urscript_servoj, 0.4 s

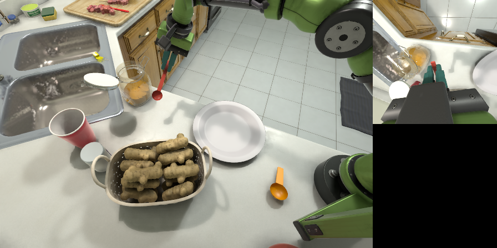R joints -35 51 -5 49 -7 77 38, 510 369 156, 14 28 -95, -50 -81 -31, 10. Camera 46 476 533, 51 -19 -84, -35 -94 0
servoj([-0.6065, 0.8941, -0.0859, 0.8520, -0.1185, 1.3353, 0.6578])
rq_move(229)

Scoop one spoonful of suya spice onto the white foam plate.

servoj([-0.6801, 0.8687, -0.1330, 0.7633, -0.1969, 1.2219, 0.6544])
rq_move(255)
